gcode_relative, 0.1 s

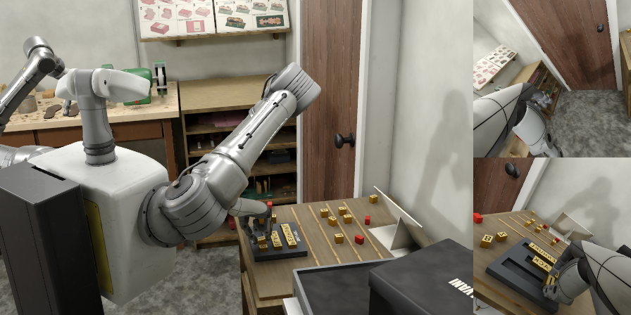R 429 -127 63, 13 -12 -98, 70 -69 18, 7, tips 16 34 134, 17 66 136, 7 48 68, -11 46 60. L 381 558 338, 0 0 -100, -100 0 0, 104, tips 9 10 133, 25 -112 135, 6 -113 135, -11 -113 131. Camera -527 -882 823, 70 60 -39, 64 -77 -5

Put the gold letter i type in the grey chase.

T1 G91 G1 X-0.4 Y0.5 Z-1.9 A0.0 B0.0 C-0.1 S0.0
